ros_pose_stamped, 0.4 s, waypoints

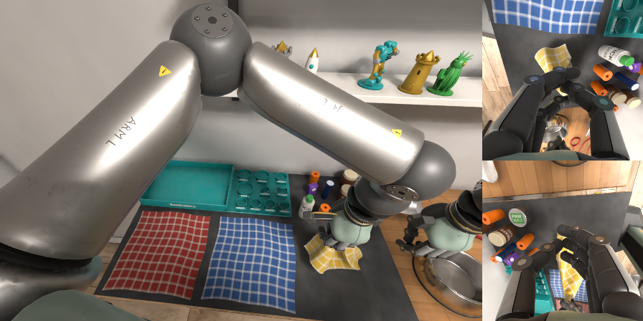R 474 -295 165, 16 4 -99, -96 -21 -17, 0, tips 0 -8 144, 23 2 146, 0 6 148, -23 2 146. L 431 -113 164, 16 4 -99, 97 20 17, 0, tips 0 6 143, 23 14 138, 0 -7 149, -23 15 139. Base. Camera 133 23 650, 69 23 -69, 31 -95 0
right_pose: {position: {x: 0.4738, y: -0.2953, z: 0.1645}, orientation: {x: -0.776, y: 0.626, z: -0.051, w: 0.067}}
right_gripper: {position: 0.0000}
right_thumb: {thumb_x: 0.0000, thumb_y: -0.0080, thumb_z: 0.1444}
right_index: {index_x: 0.0230, index_y: 0.0018, index_z: 0.1458}
right_middle: {middle_x: 0.0000, middle_y: 0.0063, middle_z: 0.1478}
right_ring: {ring_x: -0.0230, ring_y: 0.0019, ring_z: 0.1460}
left_pose: {position: {x: 0.4309, y: -0.1134, z: 0.1643}, orientation: {x: 0.630, y: 0.772, z: 0.068, w: 0.048}}
left_gripper: {position: 0.0000}
left_thumb: {thumb_x: 0.0000, thumb_y: 0.0065, thumb_z: 0.1428}
left_index: {index_x: 0.0230, index_y: 0.0138, index_z: 0.1380}
left_middle: {middle_x: 0.0000, middle_y: -0.0070, middle_z: 0.1486}
left_ring: {ring_x: -0.0230, ring_y: 0.0154, ring_z: 0.1386}
base: {forward: 0.0000, left: 0.0000, turn_left: 0.000}

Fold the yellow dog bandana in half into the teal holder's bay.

right_pose: {position: {x: 0.4738, y: -0.2957, z: 0.1630}, orientation: {x: -0.776, y: 0.626, z: -0.051, w: 0.067}}
right_gripper: {position: 0.0161}
right_thumb: {thumb_x: 0.0000, thumb_y: -0.0258, thumb_z: 0.1458}
right_index: {index_x: 0.0230, index_y: 0.0204, index_z: 0.1483}
right_middle: {middle_x: 0.0000, middle_y: 0.0216, middle_z: 0.1488}
right_ring: {ring_x: -0.0230, ring_y: 0.0201, ring_z: 0.1485}
left_pose: {position: {x: 0.4310, y: -0.1134, z: 0.1643}, orientation: {x: 0.630, y: 0.772, z: 0.068, w: 0.048}}
left_thumb: {thumb_x: 0.0000, thumb_y: -0.0187, thumb_z: 0.1256}
left_index: {index_x: 0.0230, index_y: 0.0137, index_z: 0.1384}
left_middle: {middle_x: 0.0000, middle_y: 0.0171, middle_z: 0.1367}
left_ring: {ring_x: -0.0230, ring_y: 0.0157, ring_z: 0.1381}
